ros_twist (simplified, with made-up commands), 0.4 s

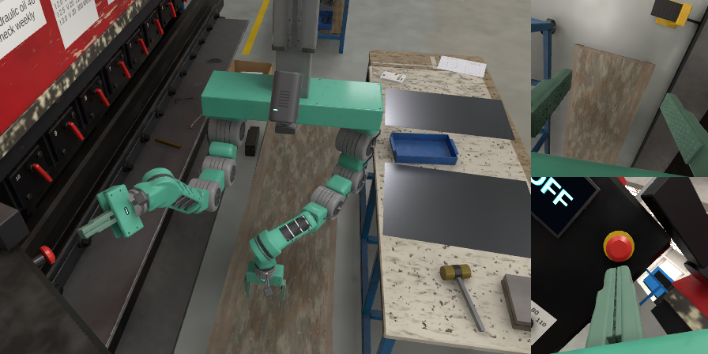R 769 -375 1528, 89 -41 18, -35 -39 85, 0. L 475 -21 973, 0 0 -100, 0 -100 0, 104. Base. Camera 1343 106 2247, -75 -11 -65, -15 99 0

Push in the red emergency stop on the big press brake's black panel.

right_twist: {linear: {x: 0.119, y: -0.044, z: 0.029}, angular: {x: 0.00, y: 0.00, z: 0.00}}
right_gripper: {position: 0.000}
left_twist: {linear: {x: 0.000, y: 0.000, z: 0.000}, angular: {x: 0.00, y: 0.00, z: 0.00}}
left_gripper: {position: 0.104}
cmd_vel: {linear: {x: 0.000, y: 0.000}, angular: {z: 0.000}}
